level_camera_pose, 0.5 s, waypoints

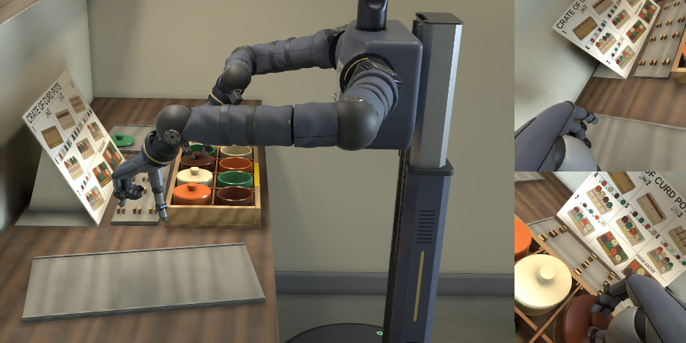R -141 672 1818, 0 100 0, -98 0 -19, 15, tips 14 31 124, 24 61 125, 5 61 125, -10 43 56, -22 42 51. L -213 611 1337, 0 100 0, 83 0 -56, 66, tips 15 9 124, 15 -102 125, 6 -44 74, -10 -40 66, -21 -39 60. Base. Camera 762, 1 37 93, 100 -2 0
R465668705500600500402500481015t500500500i500500500m500500500r500500500l500500500 L447653584500600500583500444066t500500500i500500500m500500500r500500500l500500500 B500500500

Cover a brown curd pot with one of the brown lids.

R465669704500600500402500481014t500498500l501499501 L447653584500600500583500444067t500501500l500500499
